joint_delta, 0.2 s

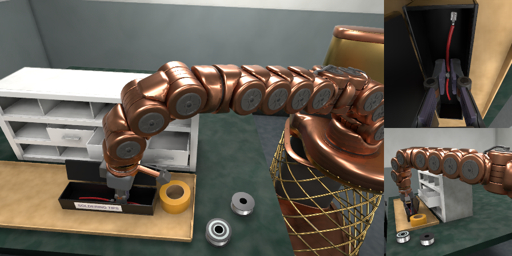R joints 52 27 -4 0 -9 31 28, 533 -590 32, -4 -20 -98, 96 27 -10, 8. Torso joints 442. Camera 829 -312 510, -78 -27 -57, -34 94 3

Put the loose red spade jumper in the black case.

R498499501495500507497511
